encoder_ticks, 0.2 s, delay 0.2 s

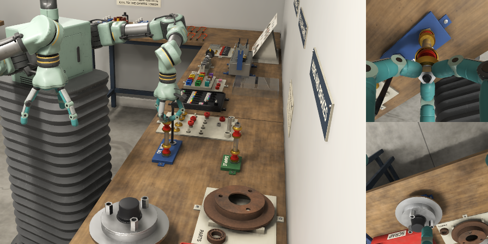R joints 111 69 -85 115 -126 140 119, 383 -369 284, 0 0 -100, 55 84 0, 142, tips 0 -82 147, 71 41 147, -71 41 147. L joints 102 16 -104 88 -107 95 -41, 519 36 150, 0 0 -100, 13 -99 0, 14, tips 0 15 133, 13 -8 133, -13 -7 133. Torso joints 397. Base. Camera 1246 -1190 776, -43 81 -40, 87 49 3
3314,2834,1084,3362,616,3638,3401,142,0,-82,147,71,41,147,-71,41,147,3210,2227,865,3054,834,3131,1578,14,0,15,133,13,-8,133,-13,-7,133,397,0,0,2048

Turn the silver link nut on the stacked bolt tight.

3314,2835,1084,3362,616,3638,3401,142,0,-82,147,71,41,147,-71,41,147,3223,2222,845,3049,858,3115,1312,0,0,2,123,-5,3,118,5,2,118,397,0,0,2048
